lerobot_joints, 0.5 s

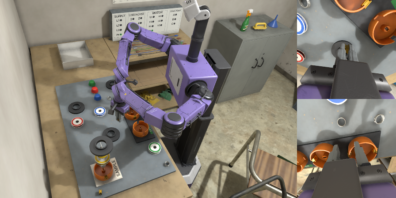R joints 110 21 68 101 -48 -87 88, 449 -22 86, 0 0 -100, 20 -98 0, 42. L joints 103 44 77 108 -52 -100 -47, 477 147 103, 1 -1 -100, -65 76 -1, 11. Torso joints 743. Base. Camera 594 1008 1078, -22 -70 -68, -97 22 9
{"right_j1.pos": 110.3, "right_j2.pos": 20.8, "right_j3.pos": 68.0, "right_j4.pos": 101.4, "right_j5.pos": -48.1, "right_j6.pos": -86.8, "right_j7.pos": 88.3, "right_grip.pos": 44, "left_j1.pos": 103.4, "left_j2.pos": 44.4, "left_j3.pos": 76.8, "left_j4.pos": 107.8, "left_j5.pos": -51.5, "left_j6.pos": -99.8, "left_j7.pos": -46.8, "left_grip.pos": 11, "t1.pos": 743.2, "forward.pos": 0.0, "left.pos": 0.0, "turn_left.pos": 0.0}

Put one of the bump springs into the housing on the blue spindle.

{"right_j1.pos": 102.7, "right_j2.pos": 14.6, "right_j3.pos": 67.4, "right_j4.pos": 86.6, "right_j5.pos": -51.2, "right_j6.pos": -85.2, "right_j7.pos": 80.5, "right_grip.pos": 44, "left_j1.pos": 104.4, "left_j2.pos": 70.3, "left_j3.pos": 77.3, "left_j4.pos": 134.8, "left_j5.pos": -52.7, "left_j6.pos": -105.5, "left_j7.pos": -67.9, "left_grip.pos": 0, "t1.pos": 743.7, "forward.pos": 0.2, "left.pos": 0.0, "turn_left.pos": 0.0}
